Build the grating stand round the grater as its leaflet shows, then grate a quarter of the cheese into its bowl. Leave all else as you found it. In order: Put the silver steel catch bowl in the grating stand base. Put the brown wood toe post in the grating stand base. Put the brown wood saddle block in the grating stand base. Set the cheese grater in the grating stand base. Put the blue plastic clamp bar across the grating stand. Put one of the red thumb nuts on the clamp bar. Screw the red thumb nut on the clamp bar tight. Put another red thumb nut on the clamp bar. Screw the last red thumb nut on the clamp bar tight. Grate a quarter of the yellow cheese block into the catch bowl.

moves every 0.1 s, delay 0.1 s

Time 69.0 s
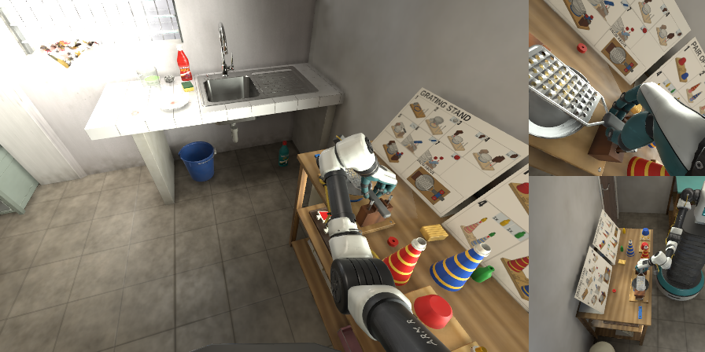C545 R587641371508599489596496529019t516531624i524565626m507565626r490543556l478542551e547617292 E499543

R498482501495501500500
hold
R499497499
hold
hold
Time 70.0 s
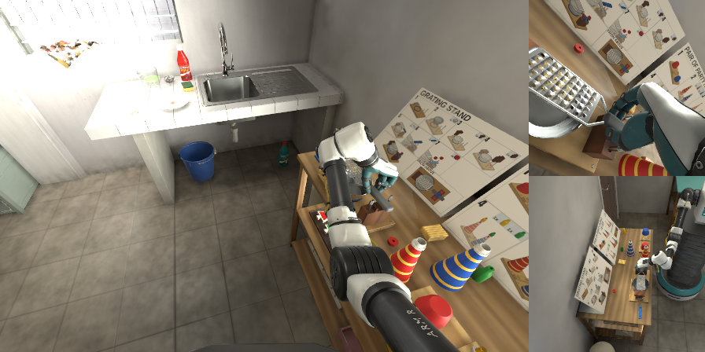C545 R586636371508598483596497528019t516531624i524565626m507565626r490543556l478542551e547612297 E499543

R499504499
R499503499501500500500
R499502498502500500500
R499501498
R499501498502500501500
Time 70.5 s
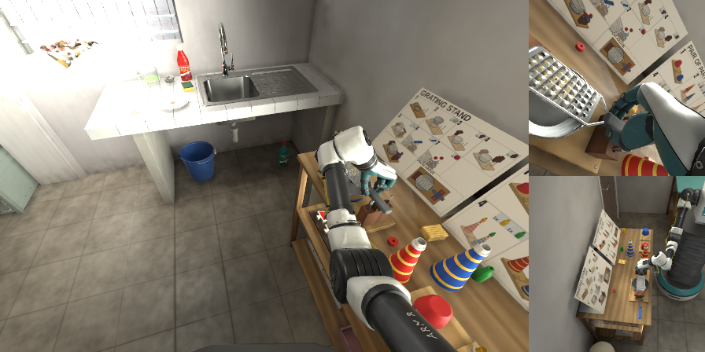C545 R586638371508598484596497528019t516531624i524565626m507565626r490543556l478542551e547614295 E499543

R499501498502500501500
R499502498
R499502498502500500500t503518494i499490497m499490496
R499502498
hold
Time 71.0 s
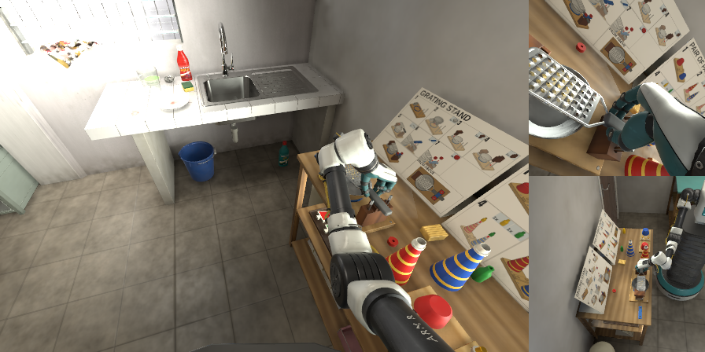C545 R586640371507599487596497528019t515531624i524565626m507565626r490543556l478542551e547615294 E499543

R498499499
hold
hold
R498490500498503500500
R498484500496505500500
R498484501
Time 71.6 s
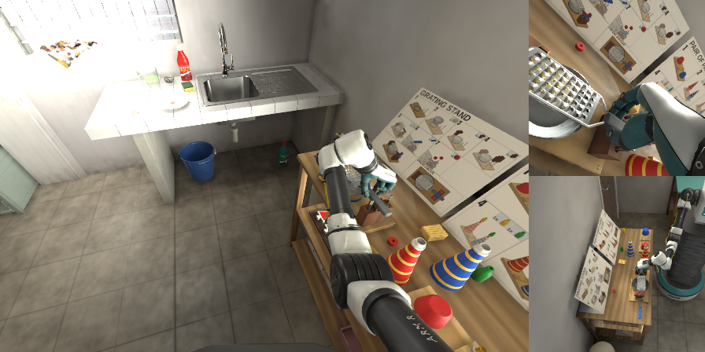C545 R586639371507599486597497526019t515531624i524564626m506565626r490543556l478542551e547615294 E499543

hold
hold
hold
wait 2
R500496499500498500500
R501496498499496500500
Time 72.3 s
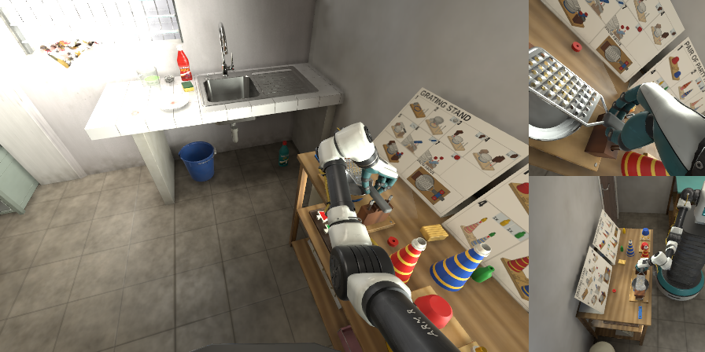C545 R586636371506598484597497524019t516531624i524565626m506565625r490543556l478542551e547612297 E499543

R501498498500496500500
R500502498
R499504499
R499504499
R499503499
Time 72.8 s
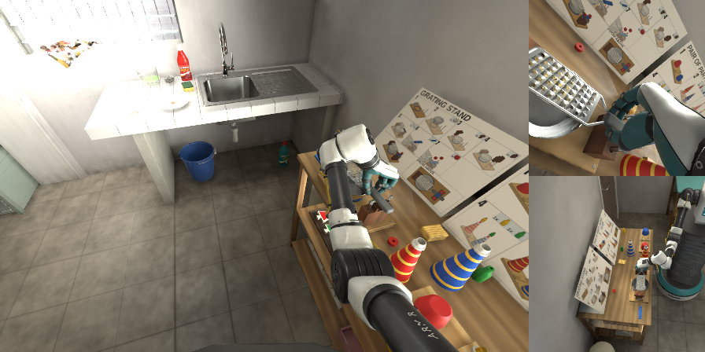C545 R587637371507598484596498528019t516531624i524565626m506565625r490543556l478542551e547613296 E499543

R499502499501500500500
R499501499502500501500
R499501498
R499501498502500501500
R499501498
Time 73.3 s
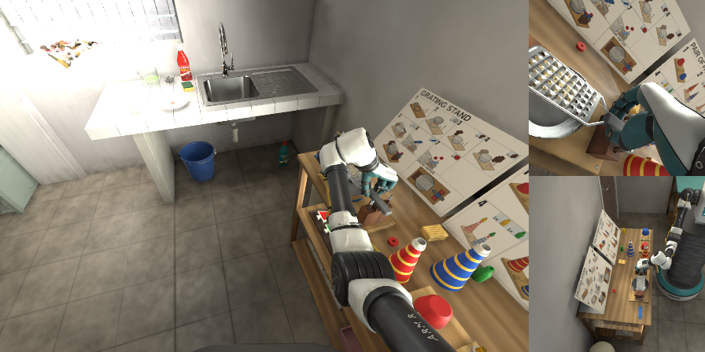C545 R587639371506599486596498528019t516531624i524564626m506565625r490543556l478542551e548614295 E499543

R499501498502500500500
R499501498
R499500499
hold
hold
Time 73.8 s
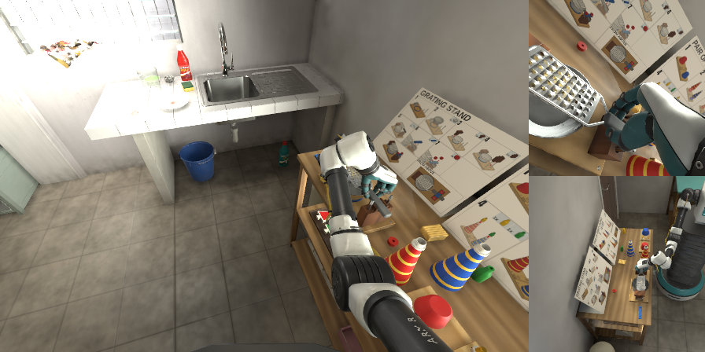C545 R587641371506599488596498528019t516531624i524564626m506565625r490543556l478542551e548616293 E499543

R499498499
hold
R499495499
R499491499
R500489499500501500500
R501491498498501500500
hold
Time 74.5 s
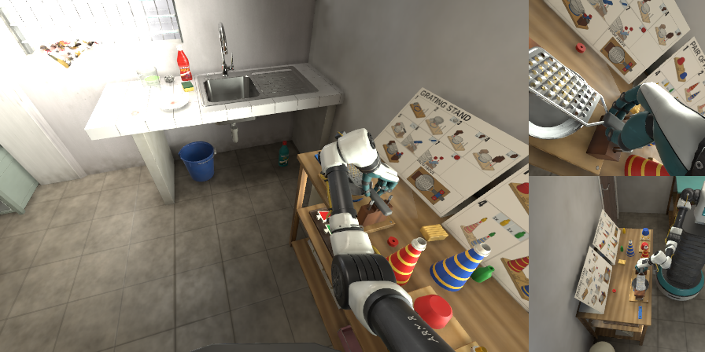C545 R587638371506599488596498527019t516531624i524564626m506565625r490543556l478542551e548615294 E499543

R500497498
hold
hold
R499499499499499500500
R499500499
R499501499
